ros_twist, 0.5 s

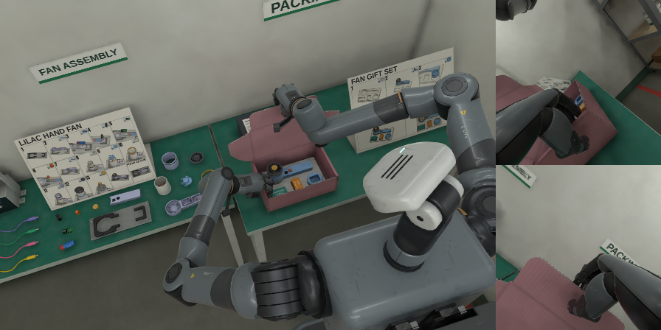R 686 22 1093, 41 1 -91, 91 5 41, 21, tips 17 27 123, 25 65 125, 6 65 124, -14 65 121. L 546 148 843, 18 -29 -94, 3 96 -29, 29, tips 17 -25 123, 26 -70 125, 6 -71 124, -15 -69 121. Base. Camera -144 267 2004, 58 -7 -81, -26 -96 -10

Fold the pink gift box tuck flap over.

right_twist: {linear: {x: 0.000, y: 0.001, z: -0.002}, angular: {x: 0.00, y: 0.00, z: 0.00}}
right_gripper: {position: 0.010}
right_thumb: {thumb_x: 0.000, thumb_y: 0.009, thumb_z: 0.000}
right_index: {index_x: -0.001, index_y: -0.011, index_z: 0.000}
right_middle: {middle_x: 0.000, middle_y: -0.010, middle_z: 0.000}
right_ring: {ring_x: 0.001, ring_y: -0.010, ring_z: 0.000}
left_twist: {linear: {x: 0.000, y: 0.000, z: 0.000}, angular: {x: 0.00, y: 0.00, z: 0.00}}
left_gripper: {position: 0.020}
left_thumb: {thumb_x: 0.000, thumb_y: 0.002, thumb_z: 0.005}
left_index: {index_x: -0.001, index_y: -0.004, index_z: 0.002}
left_middle: {middle_x: 0.000, middle_y: 0.005, middle_z: 0.002}
left_ring: {ring_x: 0.001, ring_y: 0.011, ring_z: 0.000}
cmd_vel: {linear: {x: 0.000, y: 0.000}, angular: {z: 0.000}}
